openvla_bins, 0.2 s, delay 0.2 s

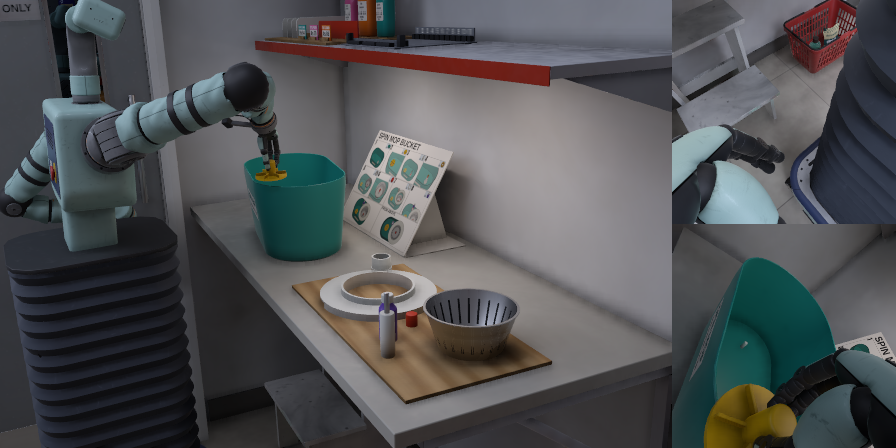R -167 -150 1793, 5 95 29, 25 -30 92, 18, tips 13 24 104, 19 56 105, 5 55 105. L -594 163 2048, -29 91 -30, -88 -38 -30, 81, tips 13 10 103, 18 -89 104, 3 -90 105. Base. Camera 1501, -5 -95 -29

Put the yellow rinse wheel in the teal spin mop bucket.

128 128 128 128 128 128 11 128 128 128 128 128 128 128 128 128 128 128 128 128 128 128 255 128 128 128 128 128 128 128 128 128 142 152 129
